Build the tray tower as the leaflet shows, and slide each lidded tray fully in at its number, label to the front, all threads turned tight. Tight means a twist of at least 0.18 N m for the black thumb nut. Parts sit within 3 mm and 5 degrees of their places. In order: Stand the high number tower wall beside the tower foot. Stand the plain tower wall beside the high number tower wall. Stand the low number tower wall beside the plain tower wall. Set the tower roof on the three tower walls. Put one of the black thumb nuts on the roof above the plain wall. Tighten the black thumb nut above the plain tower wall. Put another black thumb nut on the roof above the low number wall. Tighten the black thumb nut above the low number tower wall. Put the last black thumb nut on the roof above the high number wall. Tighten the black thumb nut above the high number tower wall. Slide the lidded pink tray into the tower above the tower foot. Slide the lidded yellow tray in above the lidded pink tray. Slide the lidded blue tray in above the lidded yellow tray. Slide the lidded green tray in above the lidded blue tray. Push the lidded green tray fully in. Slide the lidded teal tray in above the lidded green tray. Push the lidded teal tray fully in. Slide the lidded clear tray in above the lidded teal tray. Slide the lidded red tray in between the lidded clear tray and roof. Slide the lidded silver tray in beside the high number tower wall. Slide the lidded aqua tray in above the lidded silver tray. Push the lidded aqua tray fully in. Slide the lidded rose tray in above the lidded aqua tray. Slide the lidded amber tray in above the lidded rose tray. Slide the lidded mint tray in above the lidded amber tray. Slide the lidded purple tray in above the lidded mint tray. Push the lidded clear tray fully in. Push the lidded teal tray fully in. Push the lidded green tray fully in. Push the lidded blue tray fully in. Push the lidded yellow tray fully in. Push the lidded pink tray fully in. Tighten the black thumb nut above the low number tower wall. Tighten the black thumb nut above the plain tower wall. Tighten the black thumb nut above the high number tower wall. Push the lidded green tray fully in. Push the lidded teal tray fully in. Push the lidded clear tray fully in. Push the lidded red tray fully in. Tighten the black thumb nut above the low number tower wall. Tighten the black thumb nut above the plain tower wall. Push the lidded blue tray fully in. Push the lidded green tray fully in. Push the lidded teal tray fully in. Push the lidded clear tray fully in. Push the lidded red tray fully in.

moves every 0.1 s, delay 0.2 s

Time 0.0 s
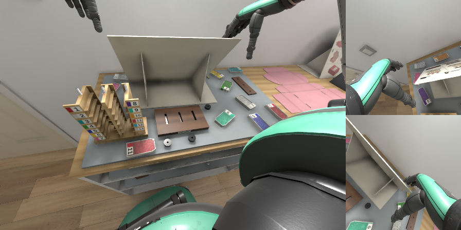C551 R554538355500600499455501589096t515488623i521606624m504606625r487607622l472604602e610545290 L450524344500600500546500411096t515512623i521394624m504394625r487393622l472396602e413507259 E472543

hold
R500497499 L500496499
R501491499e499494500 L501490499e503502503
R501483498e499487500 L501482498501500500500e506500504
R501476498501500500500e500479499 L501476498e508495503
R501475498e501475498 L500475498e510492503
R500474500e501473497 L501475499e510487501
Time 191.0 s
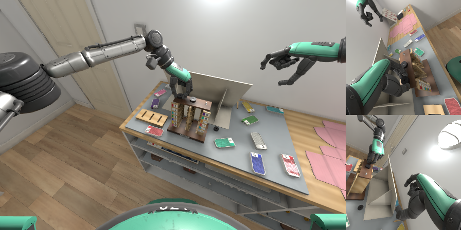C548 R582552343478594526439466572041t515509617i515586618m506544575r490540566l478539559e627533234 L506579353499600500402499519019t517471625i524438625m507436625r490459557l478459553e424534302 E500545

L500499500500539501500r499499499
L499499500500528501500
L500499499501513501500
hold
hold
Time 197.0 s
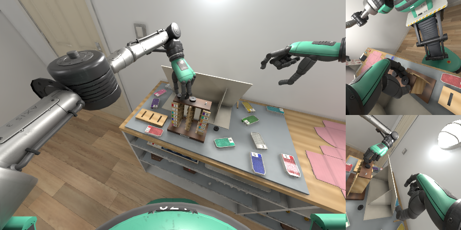C548 R582552343478594526439466572041t515509617i515586618m506544575r490540566l478539559e627533234 L506578352500600500446500584031t516476624i524430625m506431625r490459558l478460553e456533304 E500545

L500500501500485500500l500500502
L500500500500470500500r500500504e446502504
L499499499501463499500
L498499499501455499500l500500502
L499499499500447499500e437496489
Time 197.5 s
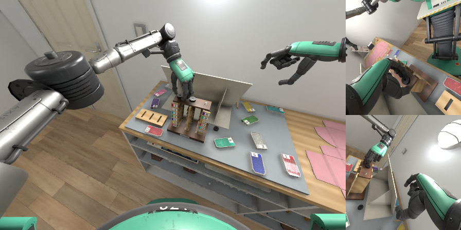C548 R582552343478594526439466572041t515509617i515586618m506544575r490540566l478539559e626533234 L506579353499600500424499565033t515477624i524430625m506429625r490459565l478460557e445533305 E500545

L500499498500445499500
L501499498500447499500e459477485
L501500499501451498500l501501501
L501499499501455498500e486466489
L500500499500458499500t500498500i500501500m500502500
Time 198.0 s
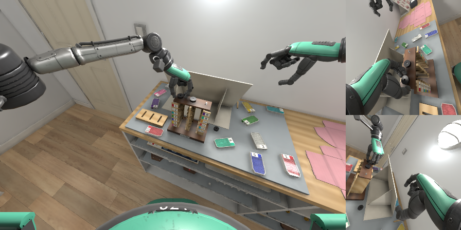C548 R582552343478594526439466572041t515509617i515586618m506544575r490540566l478539559e627533234 L506579353498600500403499477033t515477624i524430625m506429625r490459566l478460558e417529300 E500545

L500499500500459500500t500495500i500505500m500505500
L501501499500459500500m500505500e510482499
L501500500500457500500t500496500i500505500m500505500e513500505
L500500501500451500500t499496500i500501500m500505500
L500498501501449500500t499496500m500505500
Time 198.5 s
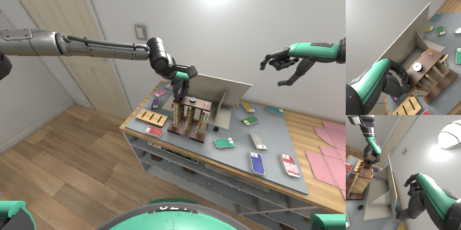C548 R582553343478594526439466572041t515509617i515586618m506544575r490540566l478539559e627533234 L506579352499600500447500415024t516473624i524433625m506434625r490460566l479461559e416514297 E500545

L501498500501466500500t500501500i500499500m500506500
L501499500501490500500t502496499i499503500m500502499
L500500500500521500500t503492498i499506499m500502498r500500498l500500498
L499500499499544501500t502488497m500502498r500500497e469509493
L499500499499551500500i499506498l501500497
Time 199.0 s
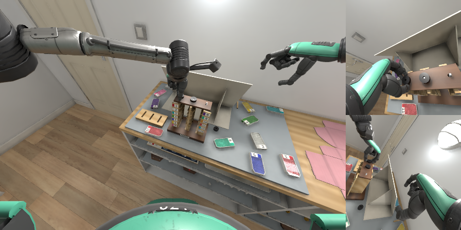C548 R582552343478594526439466572041t515509617i515586618m506544575r490540566l478539559e626533234 L506579353500600501495501400021t514472625i524434626m506438626r490460566l479461559e426514300 E500545

L500500499499548500500t500489497i499507498m500503499r500500497
L500500500500545499500r500500497l501499497
L501499500500544499500
L501499500500543500500r500500497l500500498e504519505
L500500500500545500500i499508498m500503499l500500498
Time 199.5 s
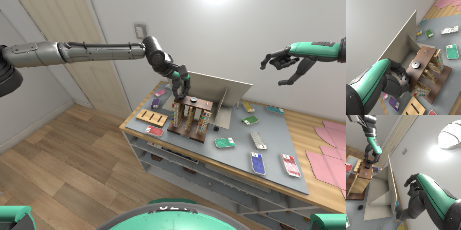C548 R582552343478594526439466572041t515509617i515586618m506544575r490540566l478539559e627533234 L506579353500600500420500439018t515470624i524434626m506439625r491460561l479460555e413521297 E500545

L500500500500549500500r499500497l500500498
L500500500500552500500e536518513
L500499500500555500500
L500499499500554500500r500499499l500499499
L500499499500547500500
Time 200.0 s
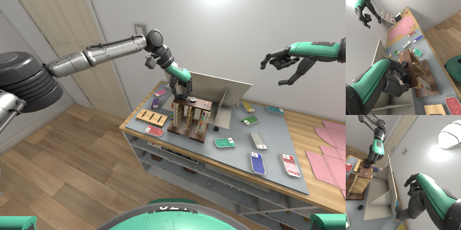C548 R582552343478594526439466572041t515509617i515586618m506544575r490540566l478539559e627533234 L506579353500600500406500534017t515469624i524434626m506440625r490460558l479460552e428534303 E500545

L500499500500540501500
L499499500501532501500t500490497i499509498r500499499l500499499
L499499500501517501500
hold
L498499500500501501500r500498499
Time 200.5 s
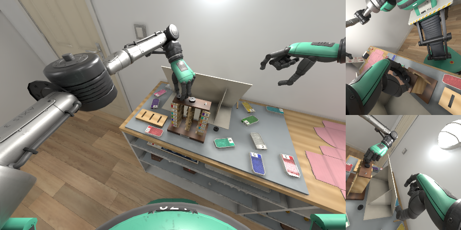C548 R582553343478594526439466572041t515509617i515586618m506544575r490540566l478539559e627533234 L506579352501600500444501583017t515469624i524434626m506440625r490459557l478459551e453534304 E500545

hold
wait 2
Lt500495499i499504499m500501500
Lt500499500i499500500m500500501
Lt500501500i500499500m500499500
Lt500501500i500498500m500498500
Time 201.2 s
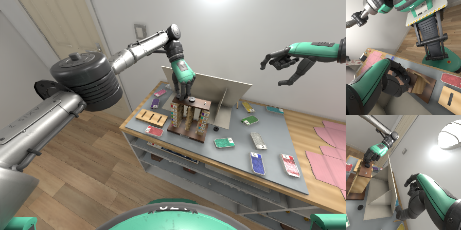C548 R582553343478594526439466572041t515509617i515586618m506544575r490540566l478539559e627533234 L506579353500600500446500584018t515470624i524434626m506439625r490457556l478458551e457533304 E500545

Lt500502500i500498500m500497500
Lt500503500i500497500m500497500
Lt500505500i500496500m500491500r500500503l500501503
Lt500505500i500498499m500491499r500502506
Lm500491499r500502504l501502506
Lm500498500r500502505l500501504
L500499500500492500500m500501501r499500503l500500503
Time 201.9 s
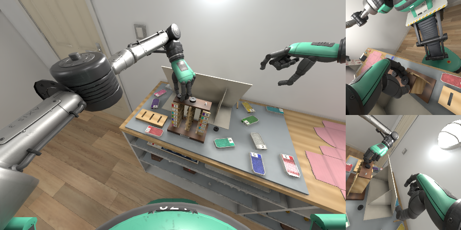C548 R582553343478594526439466572041t515509617i515586618m506544575r490540566l478539559e627533234 L506579353500600500446500584031t514475624i524429626m506430625r490457558l478459553e457533304 E500545

L500500500501477500500r499499503l500500502e455500506
L499500500500466500500r500500502
L498500499500459499500r500500502l501500501
L499499499501450499500l501500501e435498492
L500499499500445499500r500501501
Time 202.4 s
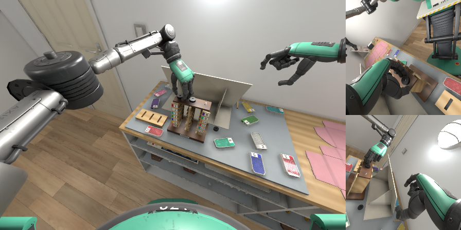C548 R582553343478594526439466572041t515509617i515586618m506544575r490540566l478539559e627533234 L506579353499600500424499565033t514477624i524429625m506429625r490458564l478460558e442533305 E500545

L500499498500446499500r500501501e452483485
L501499498501449499500l500501501e467471486
L501499499501454498500
L500500499501457498500e493466491
L500500500500458499500t501496500i500504500m500505500
